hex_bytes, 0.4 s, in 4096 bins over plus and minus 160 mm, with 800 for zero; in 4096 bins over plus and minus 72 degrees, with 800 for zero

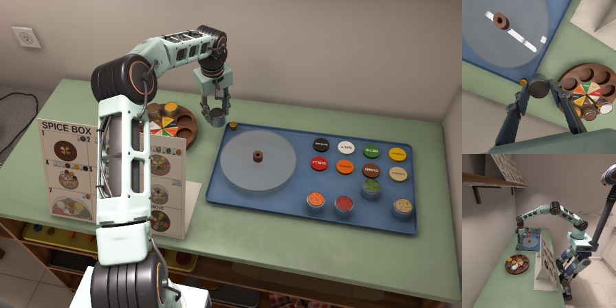R -96 913 879, -3 100 7, -87 1 -48, 48. Base. Camera 1043, -4 79 61, 100 6 0

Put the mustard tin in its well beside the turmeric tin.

408A7C88D800800800B84800800800
